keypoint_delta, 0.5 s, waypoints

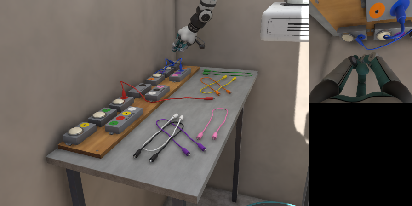R 103 343 1563, -51 77 38, -86 -50 -15, 22, tips 0 21 116, -4 5 132, 8 11 147, 15 -17 87, -13 -5 147. Base. Camera 473, -2 38 92, 100 5 0

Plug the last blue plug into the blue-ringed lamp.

R508509535483502482495518427t500503495i491500491m500500500r497500506l500500500 B500500500
